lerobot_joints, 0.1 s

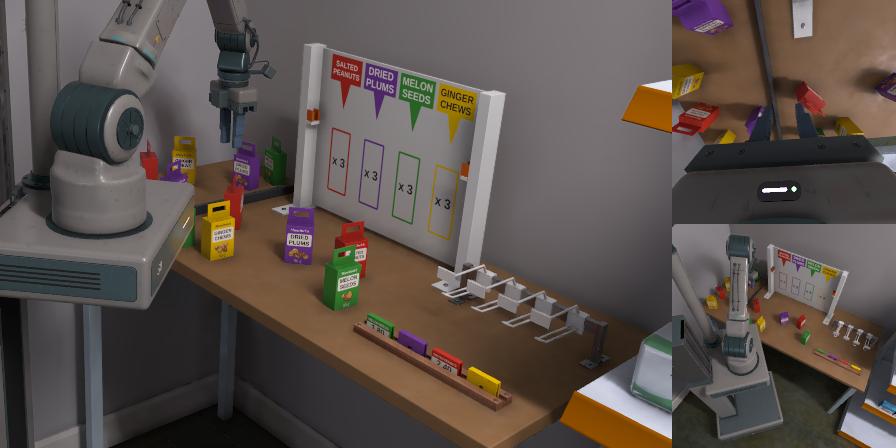R joints -70 38 10 96 -8 46 38, 186 527 171, 0 0 -100, 71 -71 0, 32. Torso joints 565. Base. Camera 458 -1290 707, -2 93 -36, 100 5 8
{"j1.pos": -69.7, "j2.pos": 38.5, "j3.pos": 9.5, "j4.pos": 95.9, "j5.pos": -8.0, "j6.pos": 46.4, "j7.pos": 37.7, "grip.pos": 29, "t1.pos": 565.0, "forward.pos": 0.0, "left.pos": 0.0, "turn_left.pos": 0.0}

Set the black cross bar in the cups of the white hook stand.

{"j1.pos": -71.0, "j2.pos": 46.0, "j3.pos": 9.0, "j4.pos": 90.3, "j5.pos": -8.9, "j6.pos": 44.1, "j7.pos": 38.2, "grip.pos": 29, "t1.pos": 565.0, "forward.pos": 0.0, "left.pos": 0.0, "turn_left.pos": 0.0}
